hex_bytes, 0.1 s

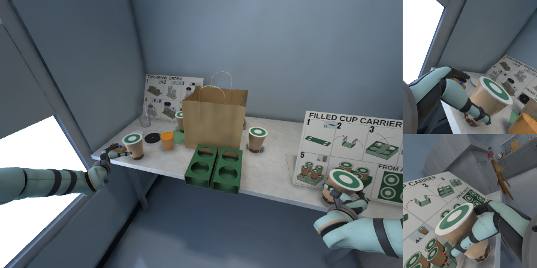R 472 466 339, 23 22 95, 97 0 -24, 81, tips 12 -10 103, 18 89 104, 3 89 105. L -361 457 548, 55 22 81, 83 1 -56, 81, tips 13 10 103, 18 -89 104, 3 -90 105. Base. Head 4 22. Camera 547, -1 57 82, 100 2 0

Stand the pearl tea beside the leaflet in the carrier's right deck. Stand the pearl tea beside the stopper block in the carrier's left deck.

80580182E80080080000080080080080080080080080080081680A8A8800800800000800800800800800800800800800800800800800800
